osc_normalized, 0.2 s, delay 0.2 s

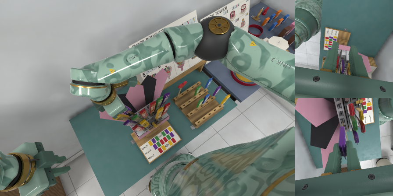R 427 86 405, 0 -16 -99, -100 1 -1, 11. L 359 312 437, 1 -18 -98, 100 -1 1, 22. Base. Camera 190 105 905, 38 -21 -90, -58 -82 -5

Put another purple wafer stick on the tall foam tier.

[0.000, -0.006, -0.028, -0.001, 0.002, 0.014, 0.84, 0.000, 0.000, 0.000, 0.000, 0.000, 0.000, 0.61, 0.000, 0.000, 0.000]
